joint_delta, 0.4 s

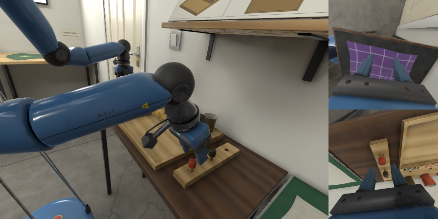R joints 19 -7 114 9 -81 -18, 470 -313 84, 45 0 -89, 0 100 0, 44. L joints 14 20 82 0 -102 -104, 540 333 66, 0 0 -100, 100 0 0, 56. Torso joints 727. Base. Camera 195 -521 359, 55 72 -43, 81 -58 8

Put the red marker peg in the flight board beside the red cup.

R500497466500536495500 B500500500
